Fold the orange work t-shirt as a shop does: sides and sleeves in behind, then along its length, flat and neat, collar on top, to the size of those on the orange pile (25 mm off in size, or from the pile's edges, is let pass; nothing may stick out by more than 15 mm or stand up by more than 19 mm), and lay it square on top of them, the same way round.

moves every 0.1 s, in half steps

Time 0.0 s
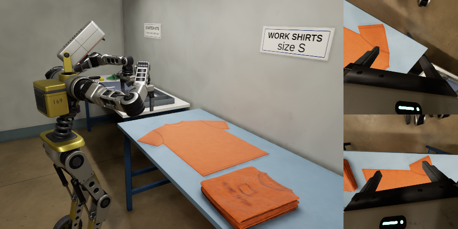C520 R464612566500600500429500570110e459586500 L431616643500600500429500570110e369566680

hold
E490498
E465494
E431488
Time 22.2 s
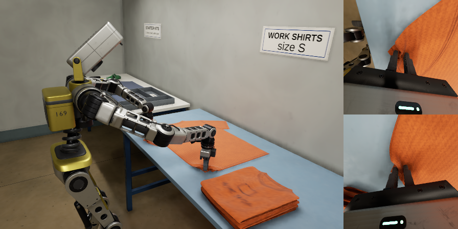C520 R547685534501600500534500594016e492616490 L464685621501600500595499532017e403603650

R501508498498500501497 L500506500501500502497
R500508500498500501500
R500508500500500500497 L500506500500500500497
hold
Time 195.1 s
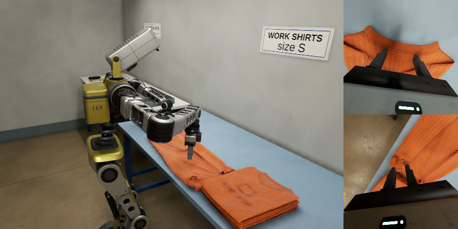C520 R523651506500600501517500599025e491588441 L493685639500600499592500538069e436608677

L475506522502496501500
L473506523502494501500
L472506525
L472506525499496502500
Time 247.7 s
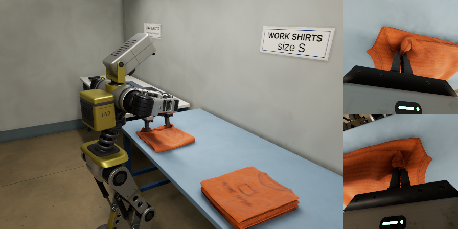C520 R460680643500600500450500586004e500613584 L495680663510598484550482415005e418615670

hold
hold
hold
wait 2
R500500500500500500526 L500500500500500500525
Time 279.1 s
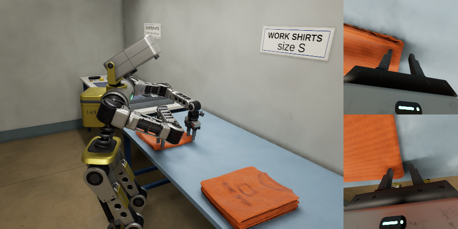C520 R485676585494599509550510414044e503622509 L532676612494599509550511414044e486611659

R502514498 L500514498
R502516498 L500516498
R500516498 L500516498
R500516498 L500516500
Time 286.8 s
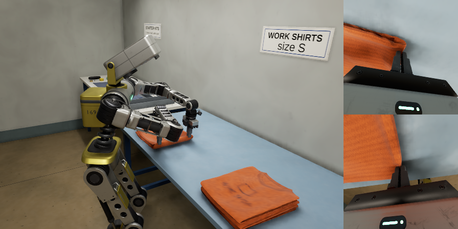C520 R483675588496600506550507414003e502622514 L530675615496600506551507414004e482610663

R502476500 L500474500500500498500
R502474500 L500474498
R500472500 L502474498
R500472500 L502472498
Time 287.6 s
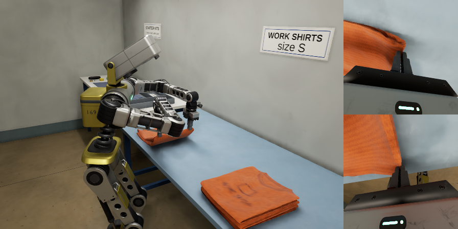C520 R484662587498600505551506414003e504615515 L530662615497600505551506414004e482606664

R502462498 L502462498498500498500
R504462498498500500500 L504462498
R504462498e506468505 L502462498
R504460496498500498500e510454501 L504460496498500498500
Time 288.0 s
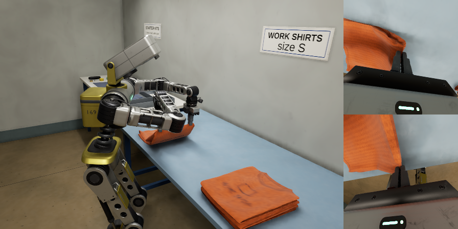C520 R484654587498600504551505414003e505610516 L531653614498600504551505414004e482603664

R504460496498500498500e508456501 L504460496
R504460496e506456501 L504460496498500500500
R508460495496498498500e506452499 L506460496498500498500
R509460491e504456500 L508460495496498498500
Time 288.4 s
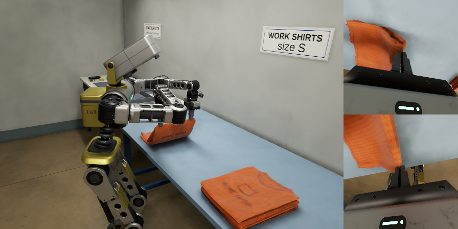C520 R485645586499600502551502414003e507600516 L532645613499600503551503414004e483600664

R509462491496498498500e504454496 L508462495496498498500
R513464489496498498500e501448494 L509464493496498498500e504492498
R515464487496496496500 L511464491496496496500e504484498
R513464487496496496500 L509466491496496496500
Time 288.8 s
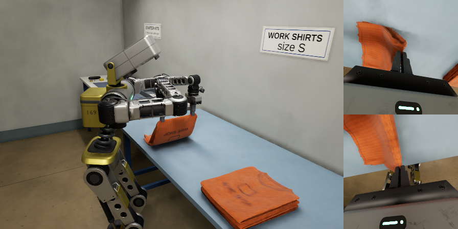C520 R488636583501600499553499415003e507590515 L534636612501600499553499415004e484597663

R513466487496496498500e499468492 L509466491496496496500
R513470487496496498500e497460490 L509470493496496498500
R513472489496496496500e497464490 L511470493496498498500
R513474489e497476494 L509474493496498498500
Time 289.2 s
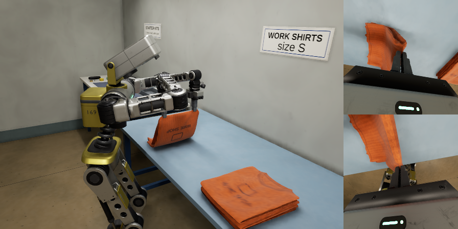C520 R491630581503600496555495417003e507582513 L536629610503600496555495416004e486594662

R511476489496498498500e497478494 L508478495498496496500
R509480491496498498500e496474496 L508480495
R506488496 L504488498498498498500
hold
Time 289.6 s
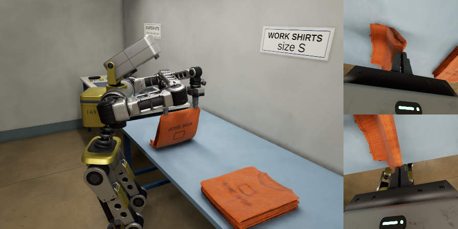C520 R493625579504600494556493418003e506578512 L537625609505600495556493418004e487593661

L500500500
hold
hold
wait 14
R508492495498498500500 L504492498
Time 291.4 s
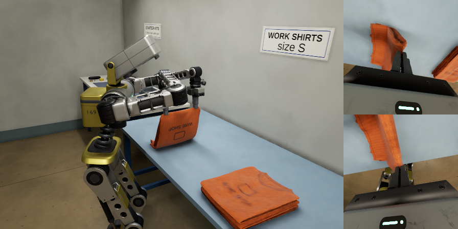C520 R493625579504600494556493418003e506578512 L537625609505600494557493418004e487593661

R513484491498496498500e495476492 L510484497498498500500
R517478487498496498500e493462487 L514478495496496500500
R517476487496494498500e493468489 L511476493496494498500
R519474486496494496500e495478490 L511474493496494496500
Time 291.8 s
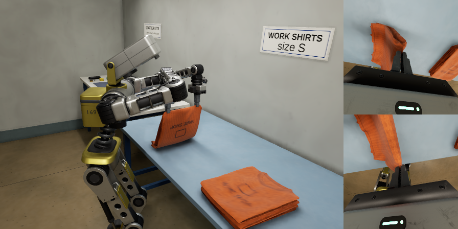C520 R496621576506600492559491420003e505572510 L540621608505600492559491420004e488591659

R521472484496494496500e493472489 L514472495496494496500
R523470482496494496500e489462487 L515470493496494496500
R523470482494494497500e489468489 L515470491496494494500
R523470482494492495500e491476491 L513470493496492494500
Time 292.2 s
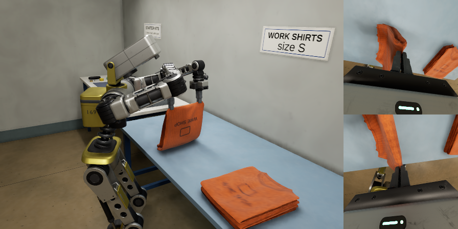C520 R501615573509599489562486423003e503565507 L543615607508599489562486423004e490589658

R524468480494490495500e489470487 L513468493494490495500
R526466478494490495500e483460485 L515466491494490495500
R526468478494492495500e479456486 L515466491493490493500
R526466478493490493500e479460488 L515468491493490493500
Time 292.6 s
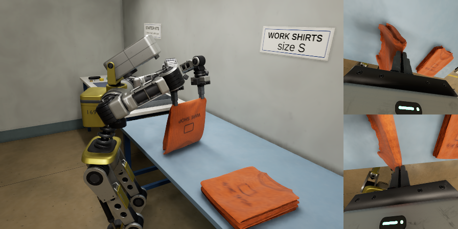C520 R506608568514598485567480429003e500557504 L546608605514598486567480428004e491586656

R528466476491488493500e481468488 L513466491491490493500
R530466475491488491500e481468488 L513466491491488491500
R532464475491488491500e479466488 L513464491491488491500
R532462473491488489500e479470486 L513464489491486491500
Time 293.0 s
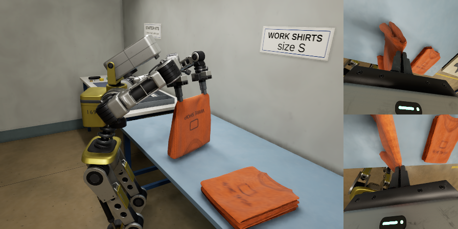C520 R513600563521596481572471436003e495550501 L549600603521596481571472436004e491584655

R532464473491486489500e479472486 L513464489491486489500
R534466473491486489500e475470486 L513466489491486487500
R534466473491486487500e479474484 L511466489491484487500
R532470471491484487500 L509470487491484487500
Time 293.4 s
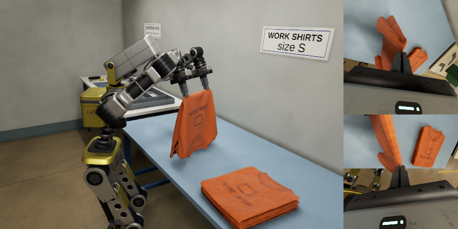C520 R520593557532592477575461446003e491544498 L552593600532592477575461446003e491582655

R532474471491484487500 L507474487491486487500
R532476471491484487500 L507478487491484487500
R532478471491484487500 L507478485493484487500
R532480471493484485500 L505480484493484487500
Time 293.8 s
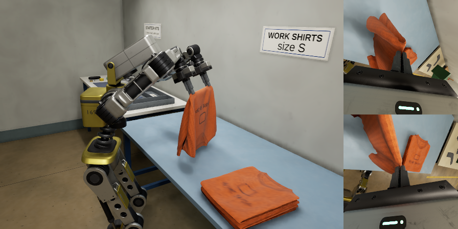C520 R527587550544587476576450459003e489543493 L553588597544587476576450458003e490581655

R532482471493484485500 L503482484493484485500e494492504
R530484471493484485500 L503482484493484485500
R530484471495484484500 L503484486493484485500
R532486473495484484500 L503488484495484484500
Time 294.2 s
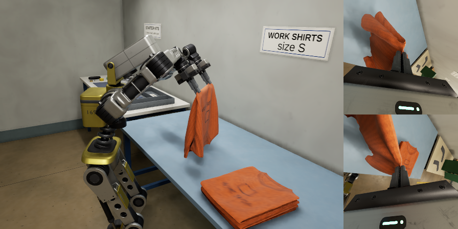C520 R534584544556580478574440471003e488542485 L554584594556580478574440470003e490580656

R530488473495484484500 L503490484495484484500
R528490476495484484500 L501490484495486486500
R528492476497486486500 L501490484495486486500
R526494478497486486500 L501492484497486486500
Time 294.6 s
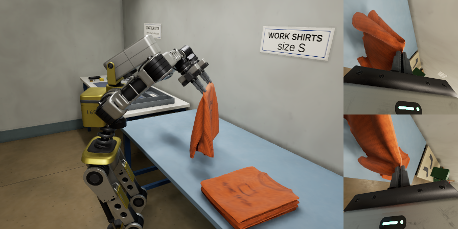C520 R540581538567572483570431482003e487544478 L554582590567572482570431481003e490579655

R526494480497486486500 L501494484497486486500
R526494480497486486500e501516466 L501494484499486486500
R524494480499486488500 L499494484499486488500
R523494482499486488500 L499496486499486488500
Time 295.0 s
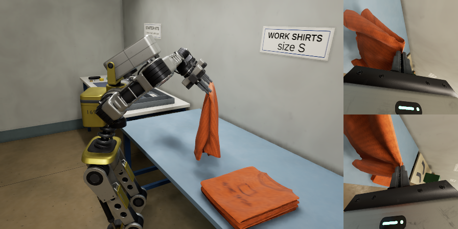C520 R546580534575565489564424490002e486547470 L554580587575565488564424490003e491578653

R523496484499488488500 L499496486499488488500
R521496486499490490500 L499496488499488490500
R519496486499490490500 L499496488497488490500
R517498487499490490500 L499498486499490490500
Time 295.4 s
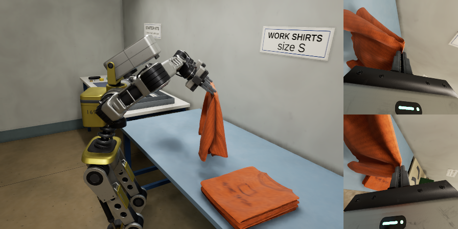C520 R551579530581558495558419496002e485550464 L554580584581559495558419496003e493577650

R515498489499490490500 L499498488499492492500
R515498489499490492500 L499498490499492492500
R513500491499492494500 L499500492499492492500
R508500495500496496500
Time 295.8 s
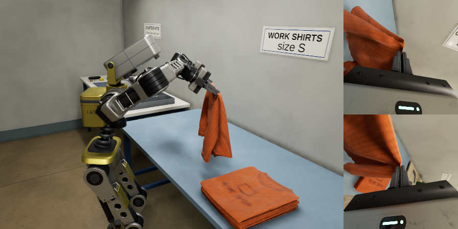C520 R554579528584554501554416501002e484553459 L554579582585553500553415500003e495577648

hold
hold
hold
hold
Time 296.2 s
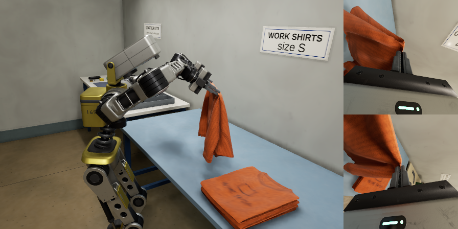C520 R554579528585553501553415501002e484553459 L554579581585553500553415500003e495577647

hold
hold
hold
hold
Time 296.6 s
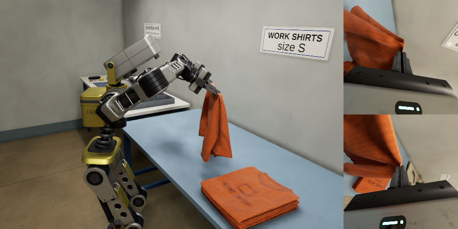C520 R554579528585553501553415501002e484553459 L554579581585553500553415500003e495577647

hold
hold
hold
hold
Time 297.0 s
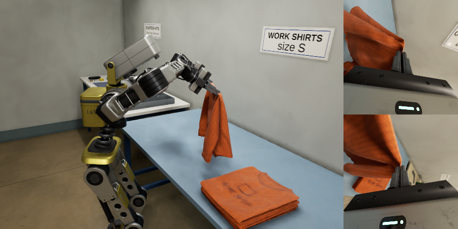C520 R554579528585553501553415501002e484553459 L554579581585553500553415500003e495577647

hold
hold
hold
hold
hold
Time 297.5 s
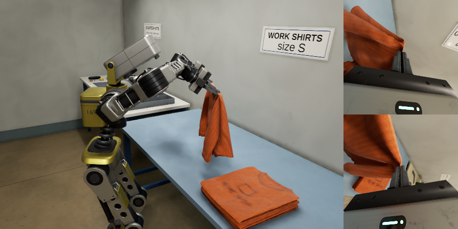C520 R554579528585553501553415501002e484553459 L554579581585553500553415500003e495577647

hold
hold
hold
hold
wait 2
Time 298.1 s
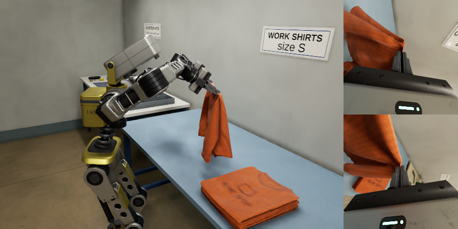C520 R554579528585553501553415501002e484553459 L554579581585553500553415500003e495577647

hold
hold
hold
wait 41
R500494498 L500494500
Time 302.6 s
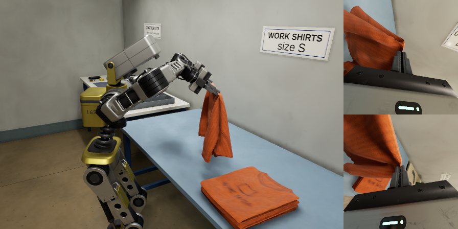C520 R554579528585553501553415501002e484553459 L554579581585553500553415500003e495577647

R500482498e498482498 L500482500e498478500
R500466500e498464500 L498464500e498460500
R498454500e498456500 L498452500e500454498
R498448500e498458500 L500448500e502454496
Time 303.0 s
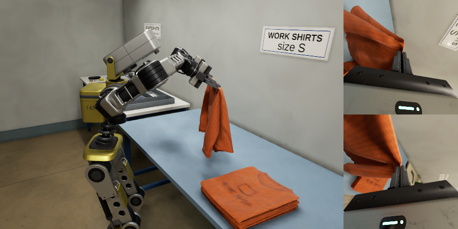C520 R554571528585553501553415501002e484546459 L554571581585553500553415500003e495570647

R500454500e500460500 L500456500e500456498
R500462500e500460500 L500462500e500460500
R500470500e502462500 L500470500e500464500
R500482500e502474498 L500482500e502476502
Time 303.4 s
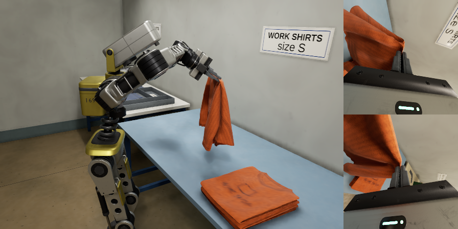C520 R554563528585553501553415501002e484538459 L554563581585553500553415500003e495561647

hold
hold
hold
hold
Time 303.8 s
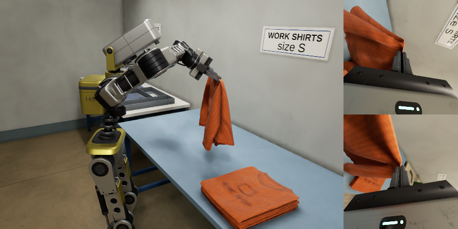C520 R554563528585553501553415501002e484536459 L554563581585553500553415500003e495560647

hold
B499500498
L500500500 B495500489
B489500476
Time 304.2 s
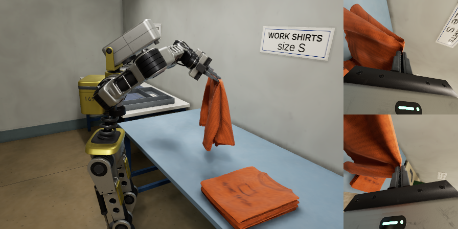C520 R553563525585553499553415500002e482536458 L553563579585553498553415499003e495560646

B482501462
R496498497 L496498497 B477501450
L497498496 B472501440
B469502433
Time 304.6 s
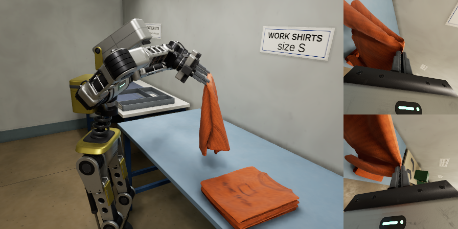C520 R536563505583553486552415491002e458536451 L545563557583553485553415491003e499560635

R498498499 B467502429
R498498501 B466502426
B466502426
B468503429
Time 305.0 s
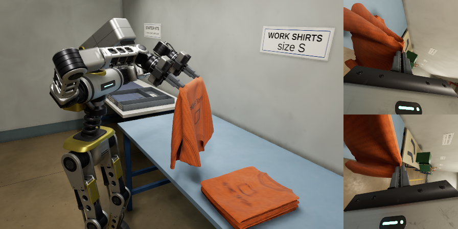C520 R507563482578553467549415480002e420537447 L528563531578553467549415479003e500560617

B470502435
B474502443
B479501454
B484501465
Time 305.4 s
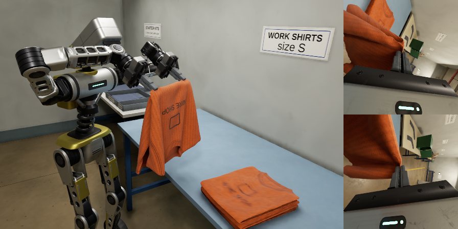C520 R483563470572553455545415472002e389537450 L512563515572553455545415472003e499560603

B490500478
R504500502 L502500503 B496500490
B502500491
B506500481
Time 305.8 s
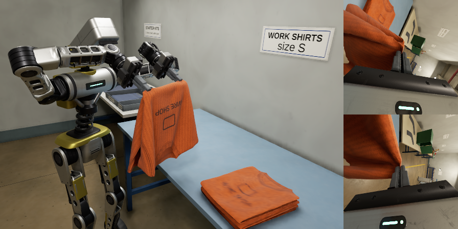C520 R479563467570553452544415470002e382536451 L509563511569553451544415470003e499560600

B509499466
B512499453
R496500496 L497500497 B514499442
L500500497 B516499434
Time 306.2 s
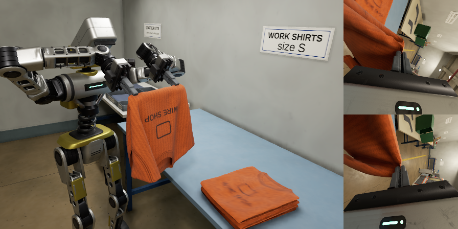C520 R467563450562553442539415464002e371537449 L504563489561553441539415463003e506560581

B518499429
B519499427
B519499428
B517499432
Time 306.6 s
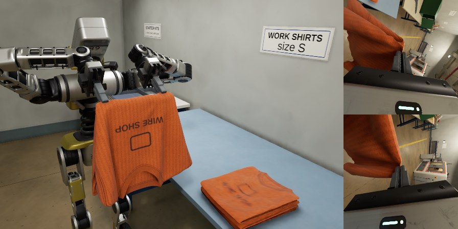C520 R446563429548553430530415456002e352537450 L491563459547553430530415456003e513560548

B515499439
B513499448
B511499459
B507500472
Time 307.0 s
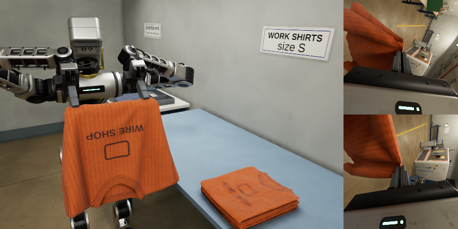C520 R430563418537553424523415452002e339537453 L478563441536553423523415452003e513560524

R501498503 B503500487
R505498504 L502498505 B503500497
R503498503 B509500501
B517500500
